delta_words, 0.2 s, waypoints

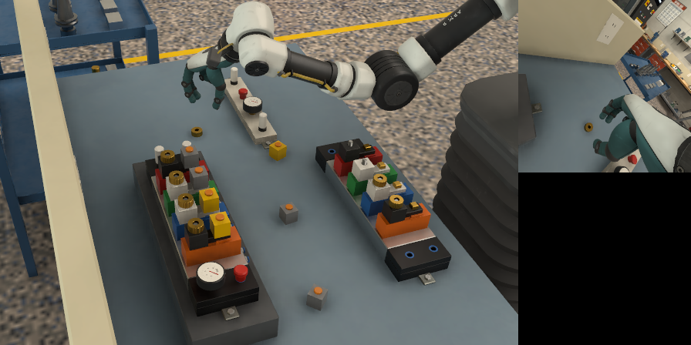R -87 755 1145, 1 100 1, -85 0 53, 38, tips 14 20 124, 24 74 125, 6 74 125, -9 40 66, -21 39 59. Base. Camera 858, 2 64 77, 100 -3 0

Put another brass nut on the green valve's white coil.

R left 5 down 8 away 5 ccw 17 close 1t500500500i500500500m500500500r500500500l500500500 B500500500
